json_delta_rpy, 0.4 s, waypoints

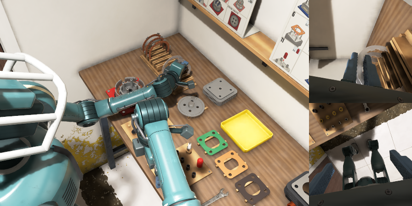R 349 -49 288, 0 0 -100, 0 -100 0, 110. L 654 455 111, 70 66 -25, -28 -6 -96, 13. Base. Camera 214 -482 1047, 21 63 -75, 95 -32 0

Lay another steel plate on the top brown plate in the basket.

{"right": {"position": {"x": 0.0, "y": 0.2, "z": 0.2}}, "left": {"position": {"x": -9.2, "y": -1.9, "z": 44.8}, "rotation": {"roll": 0.1, "pitch": -0.3, "yaw": -0.3}, "grip": 0.00}, "base": {"forward": -0.7, "left": -0.1, "turn_left": 0.0}}
